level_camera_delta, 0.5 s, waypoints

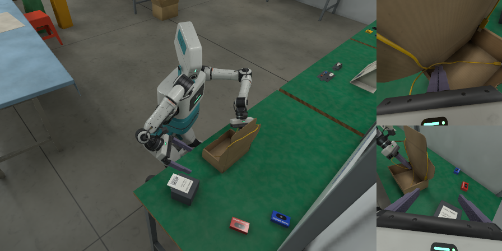R 47 983 729, 83 56 -7, -5 -5 -100, 128. L 375 1129 951, 11 81 -58, -98 0 -18, 1. Base. Camera 2004, 3 71 70, 100 -4 0

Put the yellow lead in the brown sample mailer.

R500500500 L496435525489499498499 B500500500
